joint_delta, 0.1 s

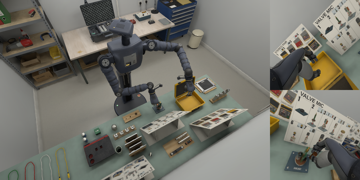R joints 28 -2 -66 91 -15 -88 84, 470 107 926, 12 16 -98, 96 -26 7, 8, tips 16 39 122, 24 60 125, 4 62 125, -10 43 56, -22 42 51. L joints 31 70 -41 99 63 -49 15, 540 400 1013, 0 0 -100, -98 19 0, 30, tips 15 -24 124, 23 -69 125, 6 -69 125, -10 -40 66, -21 -39 60. Torso joints 839. Base. Camera 972 -372 2153, -51 24 -82, 46 89 -3

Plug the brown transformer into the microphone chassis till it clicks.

R521491457481478467550492t502523489i497484494m501485493r500500500l500500500 L500500500500499500501501t500500500m500500500r500500500l500500500 B500500500
